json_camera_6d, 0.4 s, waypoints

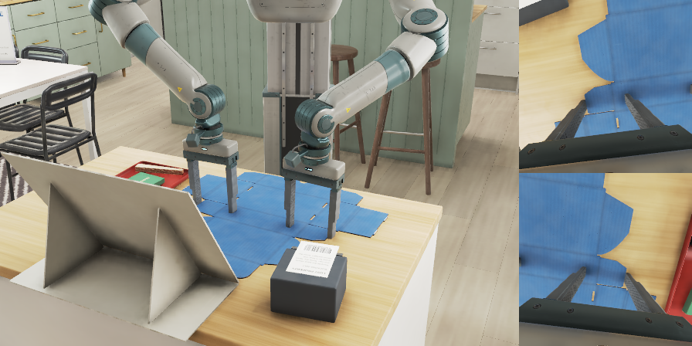R -110 75 1483, 5 92 39, -87 -15 46, 92. L 116 121 1367, -1 91 41, -87 -21 44, 91. Base. Camera 674, -2 -92 -40
{"right": {"position": [-0.110, 0.075, 1.483], "rotation": [-0.485, 0.359, -0.798, -0.873, -0.151, 0.463], "gripper": 0.092}, "left": {"position": [0.116, 0.121, 1.367], "rotation": [-0.484, 0.358, -0.798, -0.875, -0.209, 0.437], "gripper": 0.091}, "base": [0.000, 0.000, 0.000]}

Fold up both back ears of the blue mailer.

{"right": {"position": [-0.103, 0.051, 1.468], "rotation": [-0.492, 0.356, -0.794, -0.869, -0.144, 0.474], "gripper": 0.090}, "left": {"position": [0.108, 0.095, 1.360], "rotation": [-0.487, 0.359, -0.796, -0.873, -0.221, 0.435], "gripper": 0.090}, "base": [0.000, 0.000, 0.000]}
